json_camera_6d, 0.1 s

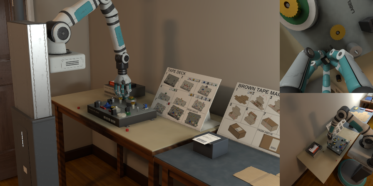R -107 25 2232, 1 97 26, -66 -19 73, 16, tips 0 -16 146, 12 -3 145, 9 13 145, -9 14 145, -14 -5 146. Base. Camera 1484, 0 -96 -26
{"arm": {"position": [-0.107, 0.025, 2.232], "rotation": [-0.752, 0.177, -0.635, -0.659, -0.188, 0.728], "gripper": 0.016, "thumb": [0.000, -0.016, 0.146], "index": [0.012, -0.003, 0.145], "middle": [0.009, 0.013, 0.145], "ring": [-0.009, 0.014, 0.145], "little": [-0.014, -0.005, 0.146]}, "base": [0.000, 0.000, 0.000]}

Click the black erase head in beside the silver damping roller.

{"arm": {"position": [-0.108, 0.024, 2.232], "rotation": [-0.752, 0.176, -0.635, -0.659, -0.189, 0.728], "gripper": 0.002, "thumb": [0.000, -0.012, 0.144], "index": [0.006, -0.002, 0.142], "middle": [0.006, 0.008, 0.142], "ring": [-0.006, 0.009, 0.142], "little": [-0.008, -0.003, 0.142]}, "base": [0.000, 0.000, 0.000]}
